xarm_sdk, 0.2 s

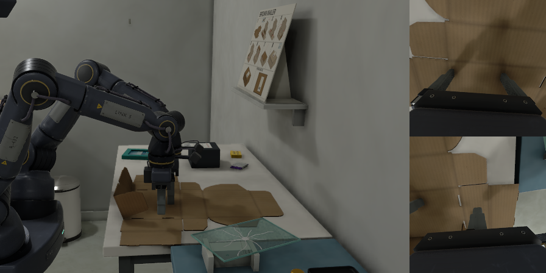R 489 -167 48, 0 0 -100, 0 -100 0, 0. L 515 45 15, 1 0 -100, 0 -100 0, 110. Base. Camera 505 -1268 496, 8 97 -22, 100 -8 3
right.set_servo_cartesian([488.6, -167.4, 48.4, 179.9, 0.2, -0.2])
right.set_gripper_position(0)
left.set_servo_cartesian([514.5, 45.4, 14.8, 180.0, -0.5, -0.2])
left.set_gripper_position(846)
base.move(0.0, 0.0, 0.0)

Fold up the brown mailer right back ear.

right.set_servo_cartesian([532.0, -198.0, 42.5, 179.8, 0.0, -0.1])
left.set_servo_cartesian([512.2, 45.6, 2.1, 180.1, 0.2, -0.5])
left.set_gripper_position(850)
base.move(0.0, 0.1, 0.0)
